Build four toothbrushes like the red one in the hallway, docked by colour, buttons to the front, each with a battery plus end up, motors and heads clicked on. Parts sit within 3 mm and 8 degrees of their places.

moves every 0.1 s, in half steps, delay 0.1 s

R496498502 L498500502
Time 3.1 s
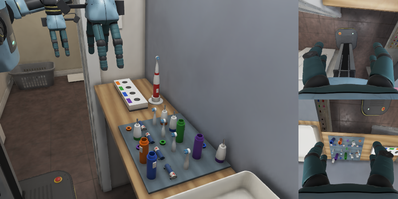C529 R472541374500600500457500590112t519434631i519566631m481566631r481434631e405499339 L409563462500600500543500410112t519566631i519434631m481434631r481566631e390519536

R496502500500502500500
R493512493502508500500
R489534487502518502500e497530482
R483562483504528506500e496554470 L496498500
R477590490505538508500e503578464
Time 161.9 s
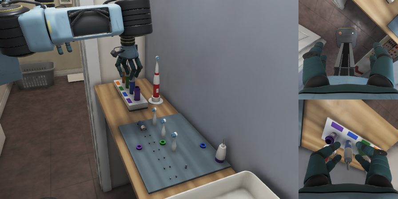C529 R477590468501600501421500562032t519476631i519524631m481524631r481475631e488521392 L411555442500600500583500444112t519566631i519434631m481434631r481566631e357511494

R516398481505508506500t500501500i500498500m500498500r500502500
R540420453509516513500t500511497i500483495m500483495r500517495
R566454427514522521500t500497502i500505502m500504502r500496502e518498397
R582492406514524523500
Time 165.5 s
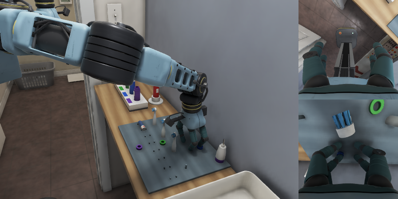C529 R535618387512599505459500591028t519478631i519522631m481522631r481478631e482528334 L411555442500600500583500444112t519566631i519434631m481434631r481566631e357511495

R492484497
R496478498
hold
R498488500
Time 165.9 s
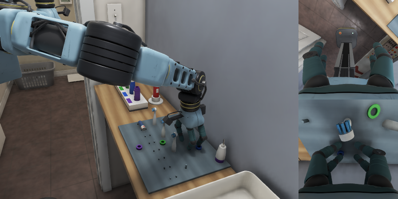C529 R534615387512599505459500591028t519478631i519522631m481522631r481478631e481528333 L411555442500600500583500444112t519566631i519434631m481434631r481566631e357511495

hold
hold
hold
hold
R498488498498506502500
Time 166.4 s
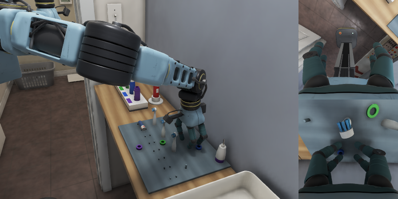C529 R535615387511599505459500591028t519478631i519522631m481522631r481478631e481528333 L411555442500600500583500444112t519566631i519434631m481434631r481566631e357511495

R500480494498514506500
R503474490495524512500
R503474486495532516500
R505476486495536518500
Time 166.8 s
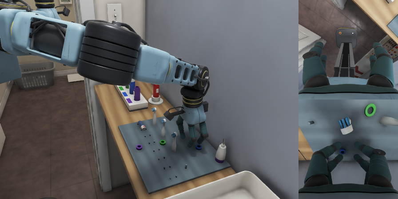C529 R535612386507600502469500595028t519478631i519522631m481522631r481478631e482528333 L411555442500600500583500444112t519566631i519434631m481434631r481566631e357511495

R505482486497536518500
R505498490497530516500
R505514492497522512500
R502518496
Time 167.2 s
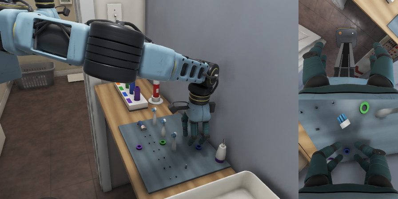C529 R536611384498600500485500599028t519478631i519522631m481522631r481478631e483528337 L411555442500600500583500444112t519566631i519434631m481434631r481566631e357511495

hold
R498504500500504500500
hold
hold
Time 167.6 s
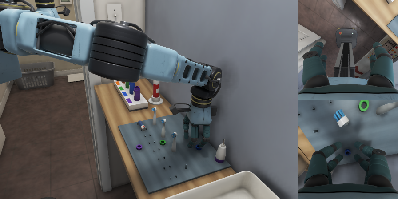C529 R537613384497600499489500599028t519478631i519522631m481522631r481478631e484528338 L411555442500600500583500444112t519566631i519434631m481434631r481566631e357511495

hold
R498504498
R500510496502498500500
R500524496
R498534496
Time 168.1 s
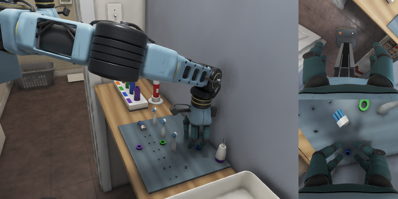C529 R537614384497600500489500599028t519478631i519522631m481522631r481478631e484529338 L411555442500600500583500444112t519566631i519434631m481434631r481566631e357511495

R498530498
hold
hold
hold
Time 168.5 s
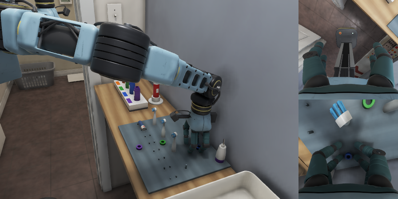C529 R537618383496600500488499599028t519478631i519522631m481522631r481478631e485529340 L411555442500600500583500444112t519566631i519434631m481434631r481566631e357511495

hold
hold
Rt500506500i500495500m500495500r500505500
hold
R496502500t500506500m500495500r500505500
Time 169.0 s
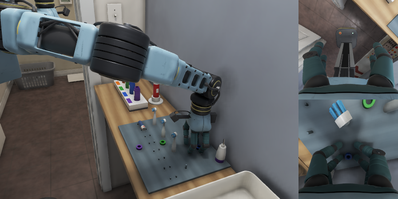C529 R537618383497600500488499599021t519482631i519519631m481520631r481480631e485529340 L411555442500600500583500444112t519566631i519434631m481434631r481566631e357511495

Rt500506500i500495500m500495500r500505500
Rt500506500i500495500m500495500r500505500
Rt500506500i500495500m500495500r500505500
Rt500506500i500495500m500499500r500501500
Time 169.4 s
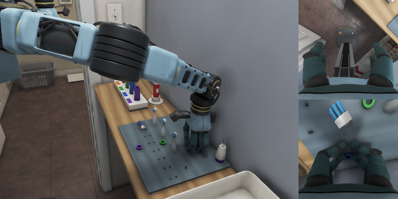C529 R537618383497600500488499599009t519489631i519514631m481517632r481483632e485529340 L411555442500600500583500444112t519566631i519434631m481434631r481566631e357511495

Rt500506499i500495500
Rt500505499i500495500r500500499
Rt500503500i500495500
Ri500495500
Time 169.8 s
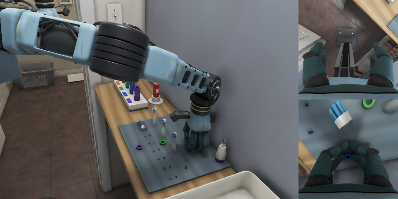C529 R537618384497600500488499599000t519494631i519508632m481516631r481482631e485529340 L411555442500600500583500444112t519566631i519434631m481434631r481566631e357511495

Rt500500499i500498499m500497499r500502499
Rt500500499i500499499r500502500
hold
Rt500501500
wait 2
R498498500
R498494500
R498488500
R496482500
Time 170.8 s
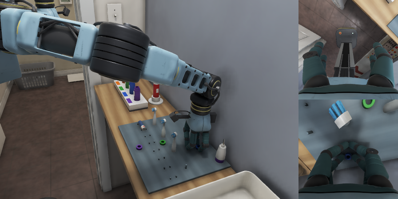C529 R537618383497600500488499599000t519494631i519508631m481516631r481482631e485529340 L411555442500600500583500444112t519566631i519434631m481434631r481566631e357511495

R493472507500492500500
R487464517500482500500
R477456536502468500500
R465452557504460500500
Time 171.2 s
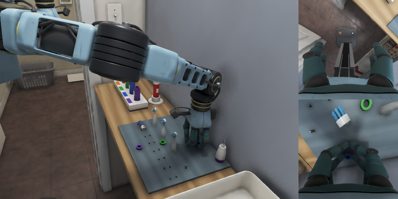C529 R536614385497600500483499599000t519494631i519508631m481516631r481482631e484529338 L411555442500600500583500444112t519566631i519434631m481434631r481566631e357511495

R456448575506454500500
R449448584506450500500
R442448592506450500500
R440448595506450500500
